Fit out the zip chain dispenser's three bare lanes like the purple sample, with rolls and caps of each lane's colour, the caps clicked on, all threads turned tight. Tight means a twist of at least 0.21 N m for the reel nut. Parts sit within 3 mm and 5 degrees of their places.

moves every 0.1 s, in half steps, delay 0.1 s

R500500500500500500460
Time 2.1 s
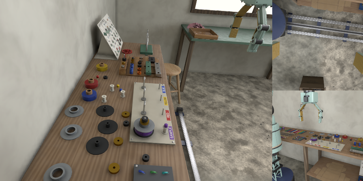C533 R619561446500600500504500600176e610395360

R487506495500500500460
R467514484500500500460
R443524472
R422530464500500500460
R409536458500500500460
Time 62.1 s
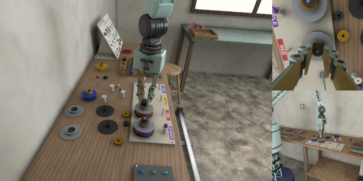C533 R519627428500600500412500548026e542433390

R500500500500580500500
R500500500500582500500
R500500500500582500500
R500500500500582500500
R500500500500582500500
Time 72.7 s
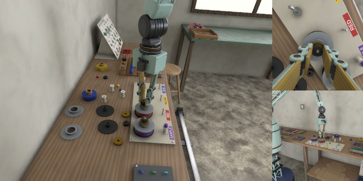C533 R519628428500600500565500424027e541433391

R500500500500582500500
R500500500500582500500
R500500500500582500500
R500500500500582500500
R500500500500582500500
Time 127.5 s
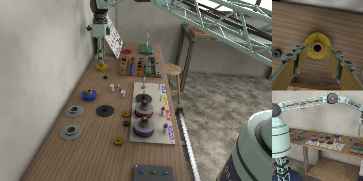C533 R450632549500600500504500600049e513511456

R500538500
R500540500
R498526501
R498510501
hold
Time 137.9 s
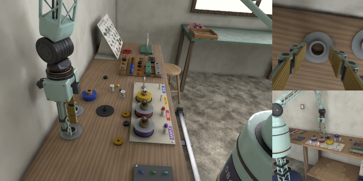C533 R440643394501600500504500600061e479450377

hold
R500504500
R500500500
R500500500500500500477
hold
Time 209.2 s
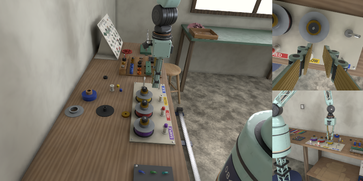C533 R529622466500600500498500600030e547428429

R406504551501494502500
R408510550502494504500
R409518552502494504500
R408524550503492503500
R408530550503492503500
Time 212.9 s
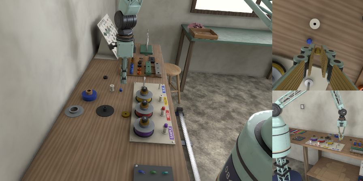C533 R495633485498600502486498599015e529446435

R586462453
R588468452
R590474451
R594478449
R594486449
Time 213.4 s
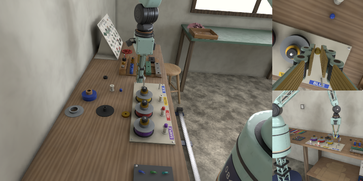C533 R518624472498600501486498599015e543431430

R594492449
R591502448
R586512453
R569528462
R547540473
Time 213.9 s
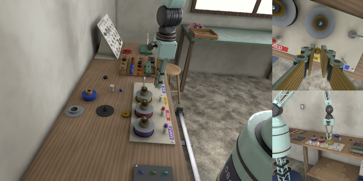C533 R541626459498600501486499599015e555427431

R524540485
R508530494
hold
R498504501
hold
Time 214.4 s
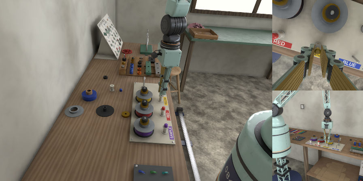C533 R544632457500600500486500599015e554432436

hold
R501502502
hold
R500504500
R500506500
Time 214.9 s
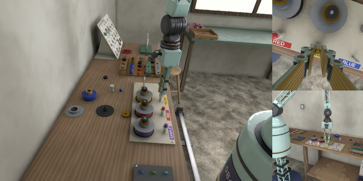C533 R544632457500600500486500599015e554432436

R498510501
R500512500
R500512500
R500512500
R500508500
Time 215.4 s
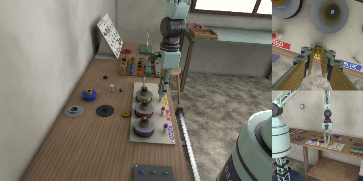C533 R544635458500600500486500599015e553435438

hold
R500500500
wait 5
R500500500500500500510
R499500498500500500509
hold
R500500500
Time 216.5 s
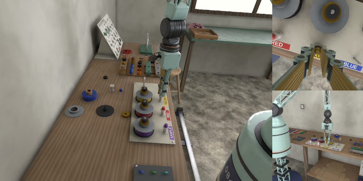C533 R544635457500600500486500599020e553435438

hold
hold
R500494500
R500484500
R500478500
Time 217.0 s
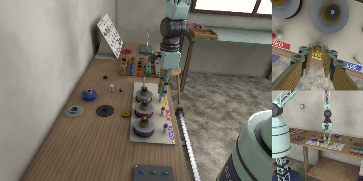C533 R544634458500600500486500599024e554433437

R500482500
hold
R500498500
R500500500500500500476
hold
hold
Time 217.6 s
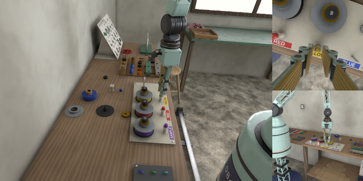C533 R544631457500600500486500599024e554431436

hold
hold
hold
hold
R500504500
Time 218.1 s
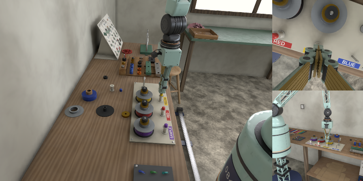C533 R544631457500600500486500599000e554431436

R500510500
R500514500
R500514500
R500518500
R500522500
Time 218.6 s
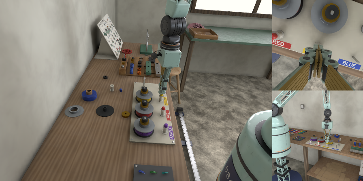C533 R544633457500600500486500599000e554433437

R500524500
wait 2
R500510500
R498494501500500500530
R490476496
R475458491500502500500
R447452481500504500500
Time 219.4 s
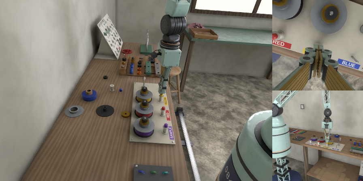C533 R543630457500600500486500599001e553429433

R418460472499504498500
R401472466499506498500
R396484464498506501500
R396492464499506503500
R394498465499506503500
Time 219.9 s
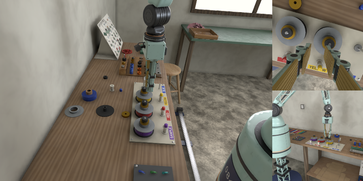C533 R520621449501600501492500600036e537424418

R396506464499508503500
R396510464499508503500
R396516464497506503500
R396522464498506505500
R399532467500508504500
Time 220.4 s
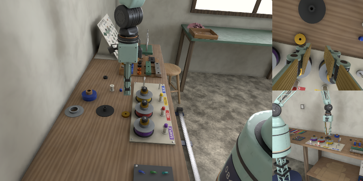C533 R492624440502600500498500600036e518430409

R406538468500506504500
R424544474500506504500
R444546480
R467540488498502505500
R485530495
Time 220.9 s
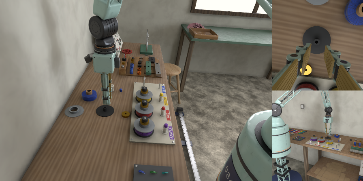C533 R472634433501600501503499600036e504440405

R498514501
R500506500
hold
hold
R502522499
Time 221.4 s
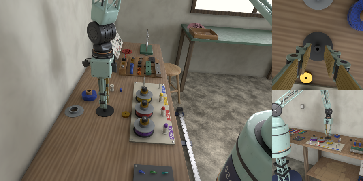C533 R471637432500600500503500600036e503442407

R502542499
R500544500
R500528500
R500512500
hold
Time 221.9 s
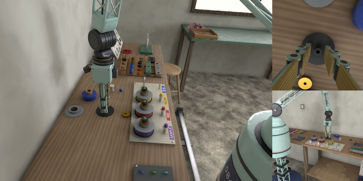C533 R471645432500600499503501600036e500448410

R500500500
R500500500502502499475
hold
R500498500500500500500
R500500500
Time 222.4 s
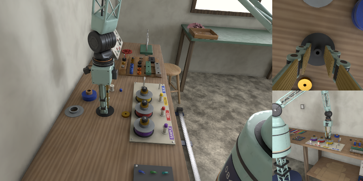C533 R471645432500600500504500600026e499448409

hold
hold
hold
hold
R507480506
R516460517
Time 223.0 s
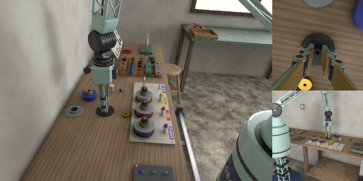C533 R471645432500600500504500600019e500447409

R533442536
R549444555
R561448567
R565456572
R566464574
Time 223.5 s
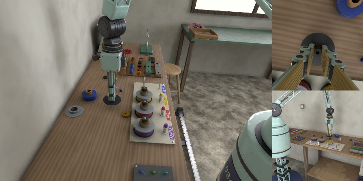C533 R482631445499600500504500600019e517436415

R569468575
R570472577
R570476577
R570480577
R570482579
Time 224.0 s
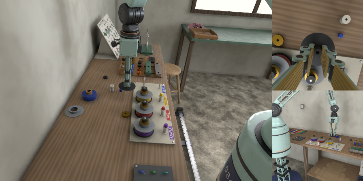C533 R501623465499600499504501600019e534432425

R570486579
R569490575
R560496564
R549502553
R531508537
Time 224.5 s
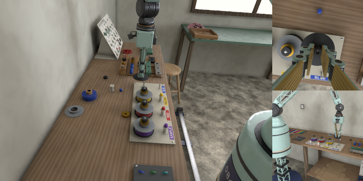C533 R518620484499600499504501600019e547433434

R518510521
R508508508
hold
hold
hold
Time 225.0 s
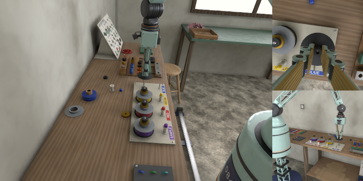C533 R522622488500600500504500600019e548435436

hold
R498502501
hold
R498506501
R500510500
